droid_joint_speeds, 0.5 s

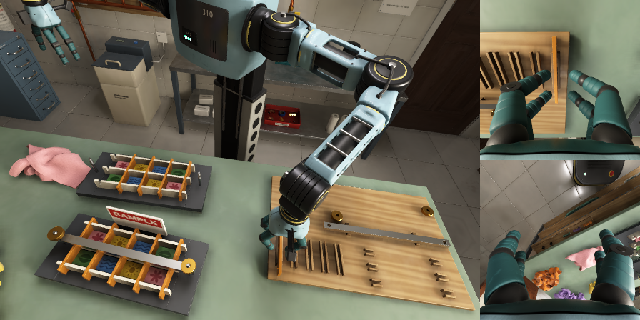R joints 126 84 -111 118 -80 101 125, 383 -360 1096, 0 0 -100, 0 100 0, 112, tips 19 -66 131, 19 66 131, -19 66 131, -19 -66 131. L joints 86 91 -101 99 -92 75 -53, 389 495 922, -1 -1 -100, 49 -87 0, 26, tips 19 21 131, 19 -21 131, -19 -21 131, -19 21 131. Torso joints 743. Base. Camera 677 536 1500, -56 -35 -75, -60 80 7

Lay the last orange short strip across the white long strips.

[0.00, 0.00, 0.00, 0.00, 0.00, 0.00, 0.00, 0.00, 0.000, 0.000, 0.000, 0.000, 0.000, 0.000, 0.000, 0.000, 0.000, 0.000, 0.000, 0.000, -0.01, 0.00, 0.00, -0.01, 0.00, 0.00, 0.00, 0.76, 0.000, 0.000, 0.000, 0.000, 0.000, 0.000, 0.000, 0.000, 0.000, 0.000, 0.000, 0.000, 0.000, 0.000, 0.000, 0.000]
